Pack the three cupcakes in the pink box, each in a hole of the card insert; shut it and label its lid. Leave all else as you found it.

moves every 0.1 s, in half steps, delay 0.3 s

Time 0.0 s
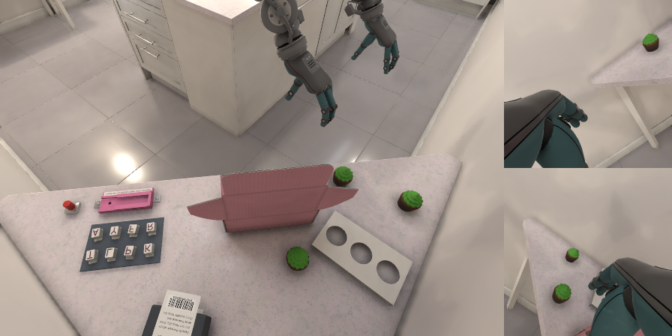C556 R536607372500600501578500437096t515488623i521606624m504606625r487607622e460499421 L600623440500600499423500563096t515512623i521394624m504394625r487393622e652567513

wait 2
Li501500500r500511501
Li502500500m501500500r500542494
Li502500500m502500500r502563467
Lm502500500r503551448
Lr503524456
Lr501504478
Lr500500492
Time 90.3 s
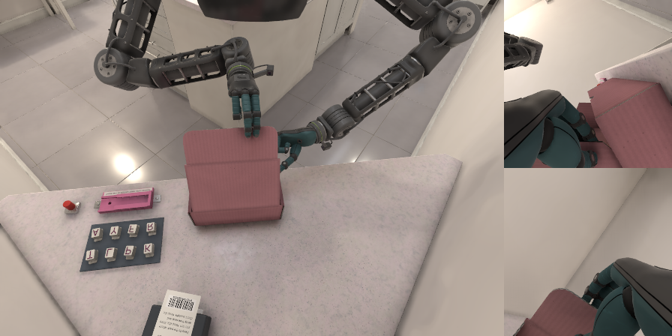C556 R499603346507564424506423436036t515521624i524572625m506572625r490540566e405608409 L516635343458512410591500458000t514460623i523446625m506446625r490457556e626582413

R498502507
R496506512
R494508513500502500500
R494508513
R496508514
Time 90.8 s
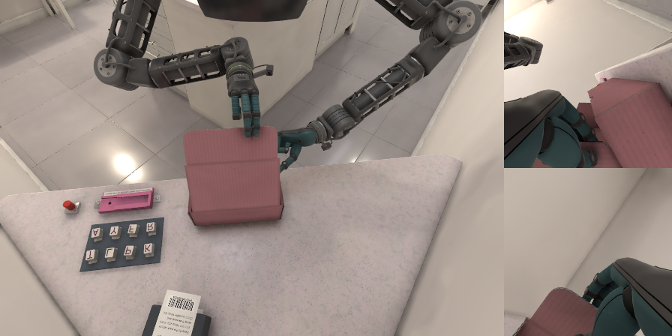C556 R499603347507564424506423436036t515521624i524572625m506572625r490540566e405608409 L516635343458512410591500458000t513460623i523446625m506446625r490457556e626582413

R496508514
R498510513
R499510515
R498516518
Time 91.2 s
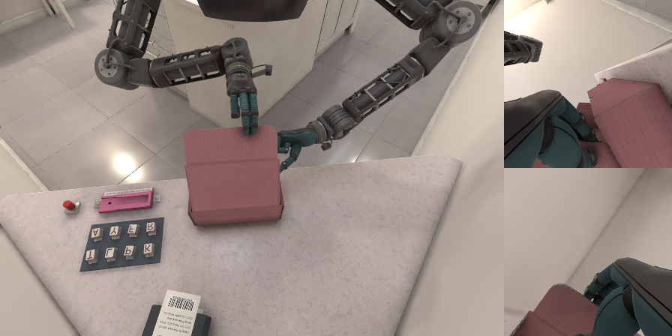C556 R498605349506564424505423436037t515521624i524573625m506573625r490540566e404609411 L516636343458513410591500458000t514460623i523446625m506446625r490457556e626582413

R499522522i500498500 Lt503491497i498512495m500504498
R499526522 L499500498
R498530520i500497500m500497500e493504511
R497534516i500496499
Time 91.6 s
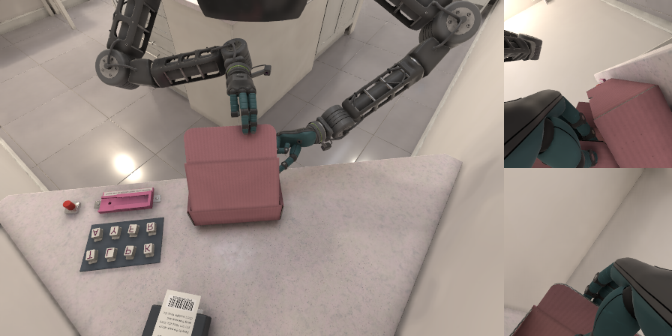C556 R498608353506564424505423436038t515521624i524574626m506574626r490540566e403610413 L516636343458513410591500458000t514459623i523446625m506445625r490457556e626582413

R498534513i500495499m500496499 L499500498
R500536511m500495499 L500500500
R499536509i499495500 L501500502
R499538504
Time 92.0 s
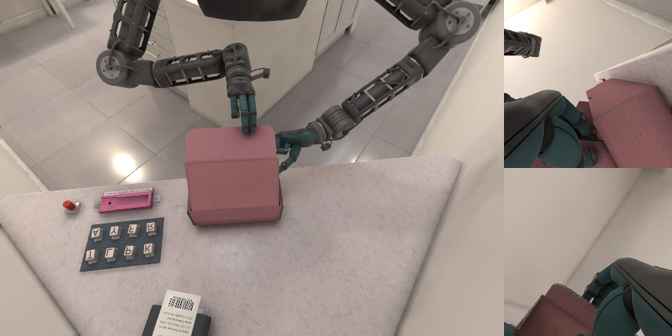C556 R497613356506564423505423436038t515521624i524574625m506574626r490540566e402612415 L516636343458513410591500458000t515459623i525446625m506445625r490457556e626582413

R499538503 L501502502
R499538498m500496499
R501536496e499502503
R499536492i500498499 L501502502
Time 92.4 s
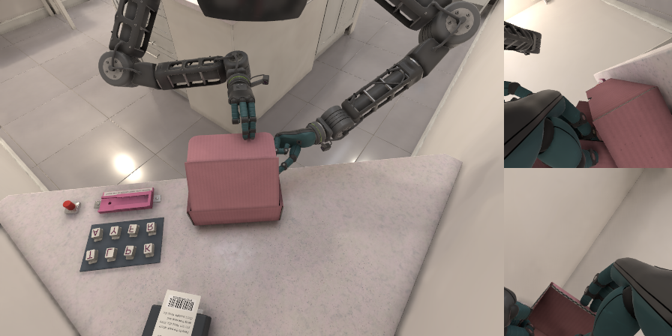C556 R497620358506564423505423436037t515521624i524572626m506573625r490540566e402614418 L516636343458512410591500458000t515459623i525446625m506445625r490457556e626582413

R501534491 L501504502
R501528491i500499499
R501520491
R500512494i500501500
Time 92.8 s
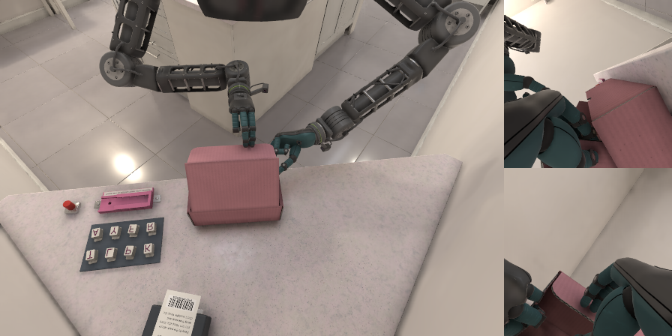C556 R497626357506564423505423436035t515521624i523570625m507572625r490540566e402615419 L516637343458512410591500458000t515460623i525446625m506445625r490457556e626582413

Ri500502501
Ri500503501
R499504498m500498500
R499504498500500500500 Lt501493498i497509496m500503499
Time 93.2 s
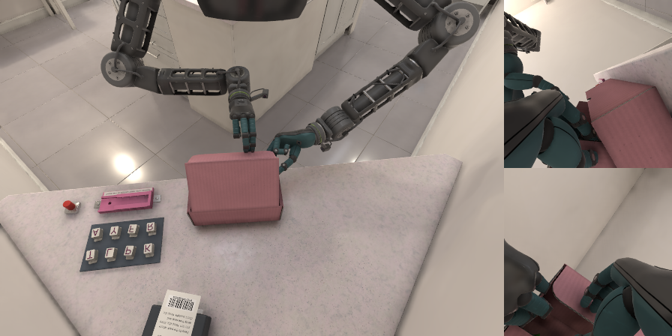C556 R497630356506564424505423436035t515521624i523571625m506571625r490540566e402615420 L516637343458512410591500458000t515460623i525446625m506445625r490457556e626582413

Lt500498500i499503499m500501500
Rm500500501 Lt500501500i500499500m500499500
R499504498 Lt500503500i501497500m500497500
Rm500501501 L501500502t501505500i500495500m500495500
R499504498 Lt501511500i500488500m500491500r500502504
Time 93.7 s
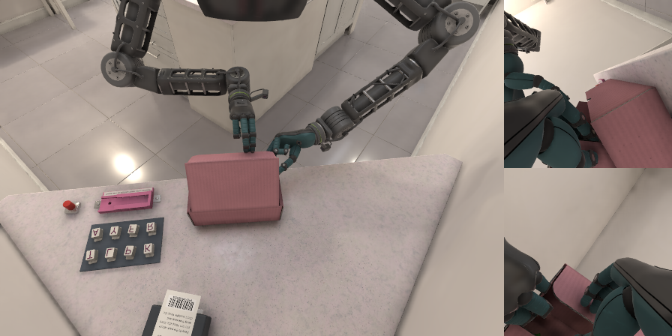C556 R497630356506564423505423436035t515521624i523572625m506570625r490540566e402615420 L516637343458512410591500458000t514460624i524445626m506445625r490457556e626582413

R499504498 Lt501509501i499491500r500501505
R499504498500502500500m499501500 Li499495500r500501506
R499504498 L501500502r500501506
L500498517i500501500r500501505
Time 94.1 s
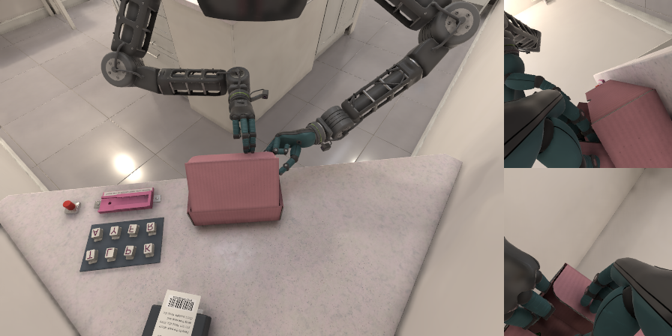C556 R497630356506564423505423436036t515521624i523572626m507571625r490540566e402615420 L516637343458513410591500458016t515468624i525436626m506438625r490458558e626582413

L498494530
L504490541506498500500
R499504498 L513486542513494500500
L532476531523490500500
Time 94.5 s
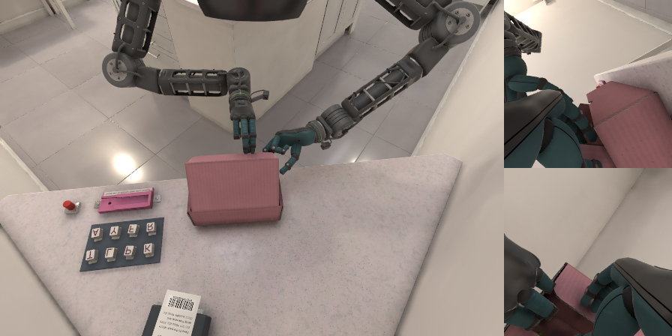C556 R498631356505564423505423436037t515521624i523572626m506572625r490540566e403616420 L516637345458513410591499458022t515472625i524434626m506435625r490459565e626582414

Rm501500500 L546466518534486499500
Ri500499500 L549462506535484498500
L533466497529488498500
R500502500 L519468487523492500500
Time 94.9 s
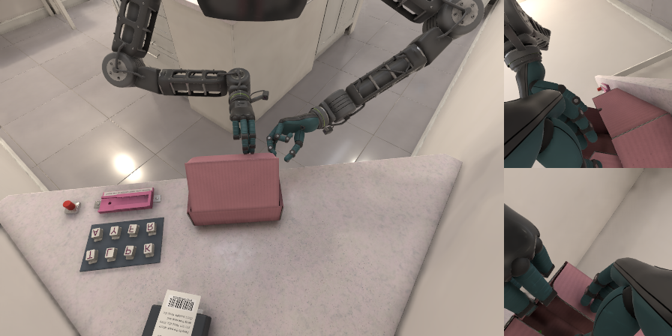C556 R497631356505564423504423436037t515521624i523573626m506573625r490540566e403616420 L523632353465528411594505465022t515472625i524435626m506435625r490459566e634579425

L515470482521492499500
L517470481519490500500
Ri501498499 L517470481519490500500
L511472477521492499500
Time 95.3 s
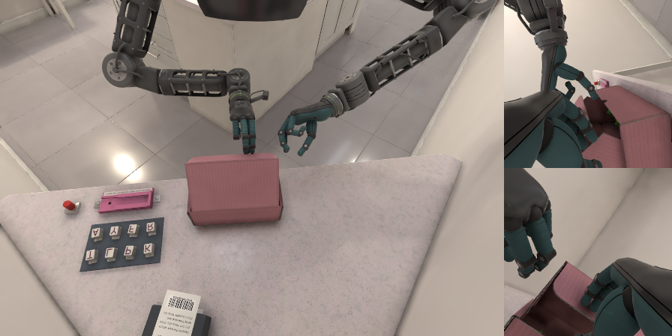C556 R497631356505564423504423436037t515521624i524573626m507573625r490540566e403616420 L528627352471543415596510472022t515472625i524435626m506435625r490459566e636572427

L504472469521492499500
Ri500501500m499499500 L502470463523490498500
Ri499501501 L499470462523490498500
Rm499499500 L499470460523490498500
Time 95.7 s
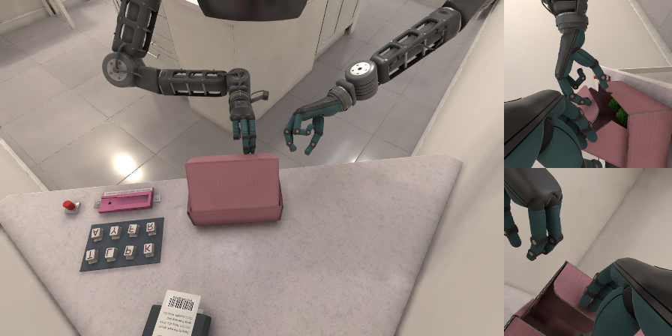C556 R497631356505564423504423436036t515521624i524571625m507573625r490540566e403616420 L531621348476555420597513480022t515472625i524435626m506435625r490459566e636560423

R500502500 L488472453527488499500
Rm500499500 L470470438537484498500
L449474427545480497500
Rm501500500 L428488428552476497500
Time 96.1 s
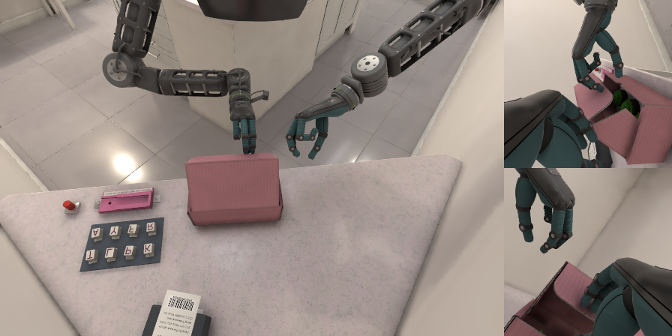C556 R498631356505564423504423436036t515521624i524572626m506572625r490540566e403616420 L531616340482569429598514489022t515472625i524435626m506435625r490459566e630543414

R497502499 L409504441556476497500
L396516456556476497500
R498502501i500500499 L392522470554476498500
R500502500 L398526487548478498500e392528453
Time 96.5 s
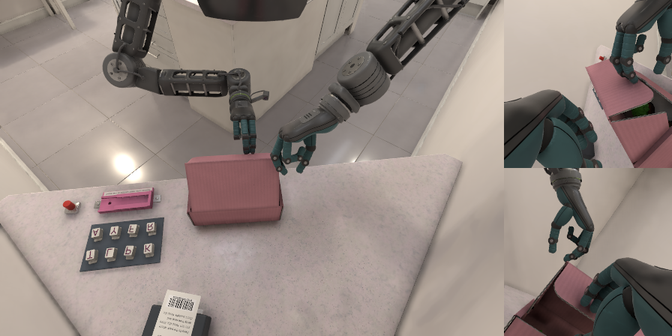C556 R498631356505564423504423436036t515521624i524572626m506572625r490540566e403616420 L519613327493589455599512509022t515472625i524435626m506435625r490459566e606522397

R500502500 L415528500540482499500e424542463
R500502500 L450528513525488500500e463534479
R500502500i500500501 L481524519e493518492
L496514514502498499500e506508498
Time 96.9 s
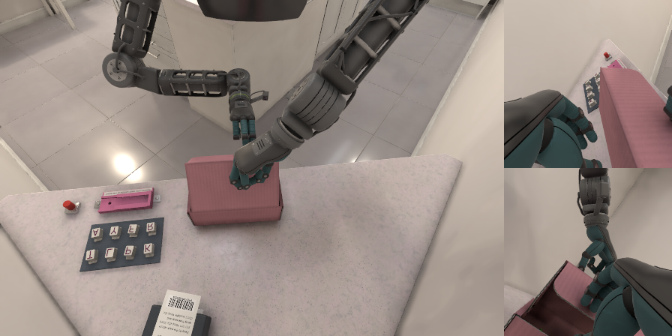C556 R497632356505564423504423436036t515521624i524572625m507572625r490540566e403616420 L498618323500600492596503528022t515472625i524435626m506435625r490459566e578522384

Le504502499
Rm499500500
hold
R501504497
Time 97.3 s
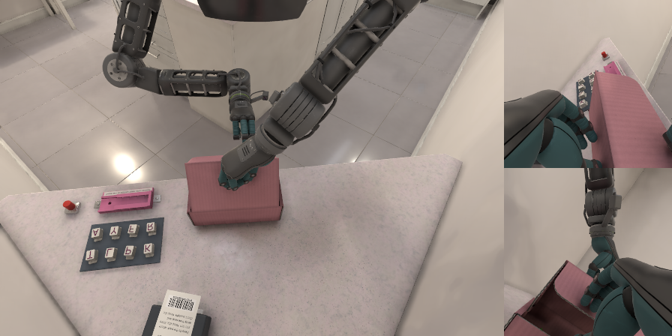C556 R497632356505564423504423436037t515521624i524573626m507572625r490540566e403616420 L493622326500600500595500532022t515472625i524435626m506435625r490459566e573527382

R502508493 L501502502
R502516487i500499499m501500500 L500504506
R502524480 L500508511
R502530480e507500491 L500512517e511508500
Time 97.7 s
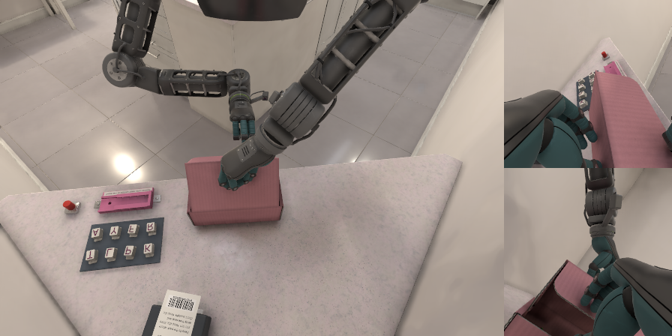C556 R497632356505564423504423436037t515521624i524573626m506572625r490540566e403616421 L493622326500600500595500532022t515472625i524435626m506435625r490459566e573527381

R500536489 L499518522e515512499
R500538500i500501501 L499526526e512512498
R498534513i500502501 L499528528t502501500e508510497
R499526522i500503501m499502501 L498526524
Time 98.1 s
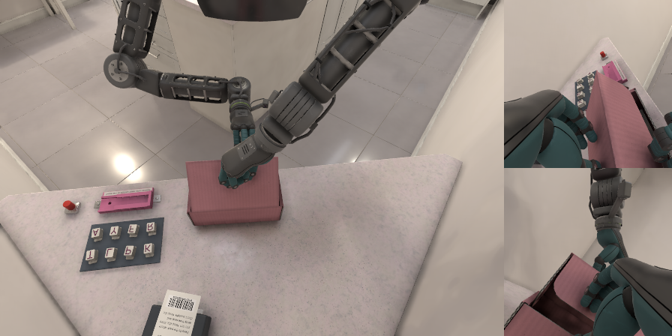C556 R498637352505564423504423436035t515521624i523570624m507572625r490540566e404616420 L493624328500600499595500532021t514471624i524434626m506435625r490459566e574527382

R500514523i501504501 L500518517t503501500
R498502524 L500512511
R494490532 Lt503501500
R487482541i500499500m501500500 Lt503501500i500501499
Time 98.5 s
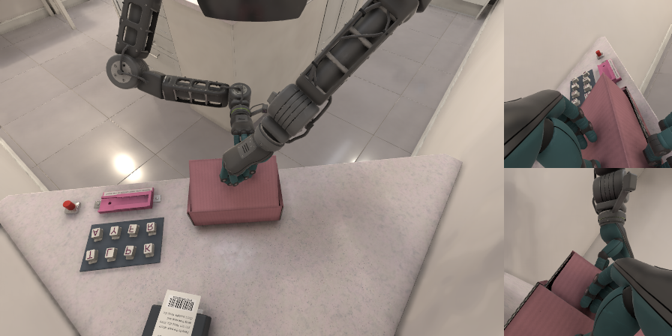C556 R497644355505564423504423436035t515521624i523570625m506572625r490540566e404618421 L493628332500600499595500532022t514471624i524434626m506435625r490459566e576529381

R470468547 L500508506e508512497
R450454545m500499500 L499512509
R435444540e435464519 L498518511
R432442530 L498520511i500499501
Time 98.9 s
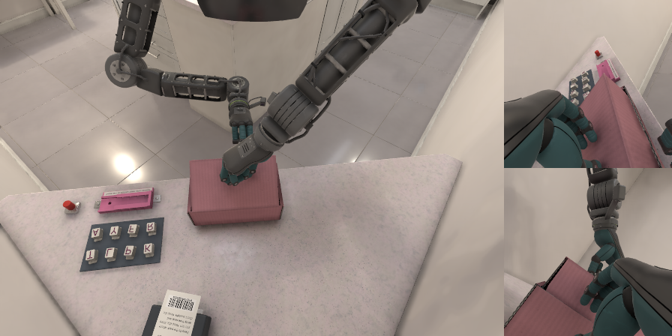C556 R495641362505564423504423436037t515521624i524573626m506573626r490540566e402618424 L493629333500600499595500532022t514472624i524435625m506435625r490459566e576529381

R446452521 L498520511e505514496
R463468515 L500522513t503501501
R484486508500502500500 L500522513
L500522511t503501501
